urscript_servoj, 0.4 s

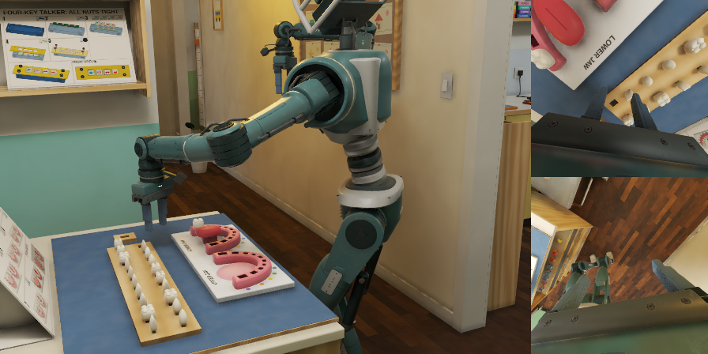R joints -5 116 23 119 -60 92 -144, 335 -345 1165, 0 0 -100, 0 -100 0, 110. L joints 52 65 -63 93 -105 82 13, 451 390 881, 0 -1 -100, 21 98 -1, 42. Torso joints 441. Base. Camera -327 1579 1371, 35 -90 -26, -93 -36 -2
servoj([-0.0916, 2.0163, 0.4025, 2.0739, -1.0412, 1.5981, -2.5190]) # right
rq_move(0) # right
servoj([0.9078, 1.1277, -1.0989, 1.6169, -1.8370, 1.4381, 0.2322]) # left
rq_move(157) # left
set_torso([0.441])
set_base([0.000, 0.000, 0.0000])

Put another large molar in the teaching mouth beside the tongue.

servoj([0.9666, 1.0921, -1.0992, 1.2658, -1.7914, 1.4104, -0.5970]) # left
set_base([0.000, 0.000, -0.0001])
